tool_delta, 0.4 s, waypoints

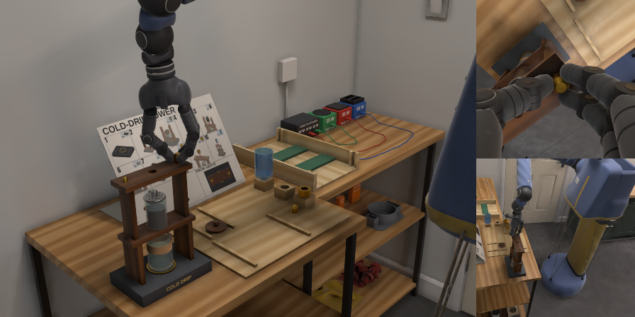R -151 483 1172, 9 100 3, 100 -9 4, 4, tips 0 -13 175, 15 14 178, -15 14 177. Camera 1560, -1 39 92, 100 2 0

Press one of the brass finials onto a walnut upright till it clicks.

R500501496500500500496t500521490i500481491m500482493
